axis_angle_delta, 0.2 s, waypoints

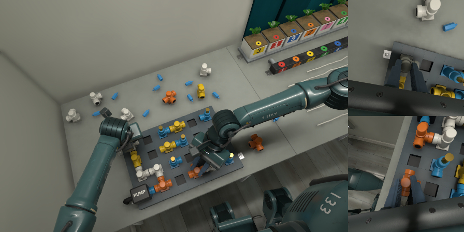R 295 231 66, -29 43 -85, 82 58 1, 20. L 446 436 72, 21 4 -98, 17 -98 0, 20. Base. Camera 147 300 798, 44 -5 -90, -24 -97 -6

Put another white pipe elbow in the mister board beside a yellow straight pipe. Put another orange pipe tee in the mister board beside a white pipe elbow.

right position: 0.1 0.0 -0.1; rotation: -0.27 -0.96 -0.08 0.1; gripper: 1.8
left position: 0.0 0.0 -0.9; rotation: -0.41 0.80 -0.44 0.1; gripper: 1.7
base: 0.0 0.0 0.0
